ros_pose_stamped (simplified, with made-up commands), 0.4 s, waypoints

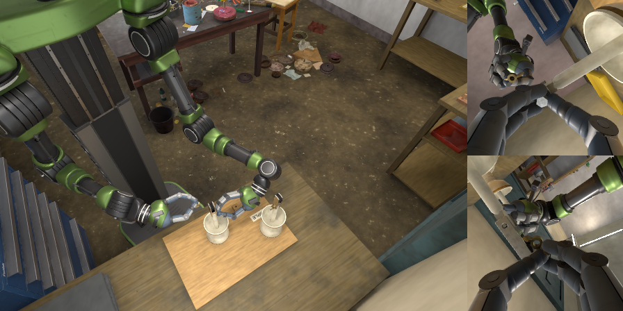R 447 -14 1075, 46 89 0, -80 42 43, 0, tips 0 -5 145, 12 5 146, -12 3 145. L 516 39 1020, -41 -91 -1, 59 -26 -76, 1, tips 0 10 144, 12 -6 146, -12 -9 146. Base. Camera 826 -237 1890, -40 45 -80, 76 65 -1
right_pose: {position: {x: 0.4469, y: -0.0135, z: 1.0751}, orientation: {x: -0.225, y: 0.670, z: 0.491, w: 0.509}}
right_gripper: {position: 0.0000}
right_thumb: {thumb_x: 0.0000, thumb_y: -0.0047, thumb_z: 0.1446}
right_index: {index_x: 0.0115, index_y: 0.0049, index_z: 0.1461}
right_middle: {middle_x: -0.0115, middle_y: 0.0025, middle_z: 0.1448}
left_pose: {position: {x: 0.5161, y: 0.0391, z: 1.0197}, orientation: {x: 0.378, y: 0.602, z: -0.696, w: 0.098}}
left_gripper: {position: 0.0006}
left_thumb: {thumb_x: 0.0000, thumb_y: 0.0100, thumb_z: 0.1443}
left_index: {index_x: 0.0115, index_y: -0.0065, index_z: 0.1461}
left_middle: {middle_x: -0.0115, middle_y: -0.0090, middle_z: 0.1459}
base: {forward: 0.0000, left: 0.0000, turn_left: 0.000}

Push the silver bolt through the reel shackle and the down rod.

right_pose: {position: {x: 0.4468, y: -0.0137, z: 1.0751}, orientation: {x: -0.225, y: 0.670, z: 0.491, w: 0.509}}
right_gripper: {position: 0.0002}
right_thumb: {thumb_x: 0.0000, thumb_y: 0.0046, thumb_z: 0.1404}
right_index: {index_x: 0.0115, index_y: -0.0077, index_z: 0.1395}
right_middle: {middle_x: -0.0115, middle_y: -0.0023, middle_z: 0.1427}
left_pose: {position: {x: 0.5154, y: 0.0397, z: 1.0210}, orientation: {x: 0.382, y: 0.610, z: -0.687, w: 0.099}}
left_gripper: {position: 0.0135}
left_thumb: {thumb_x: 0.0000, thumb_y: 0.0175, thumb_z: 0.1444}
left_index: {index_x: 0.0115, index_y: -0.0164, index_z: 0.1460}
left_middle: {middle_x: -0.0115, middle_y: -0.0167, middle_z: 0.1459}
base: {forward: -0.0001, left: 0.0000, turn_left: 0.000}
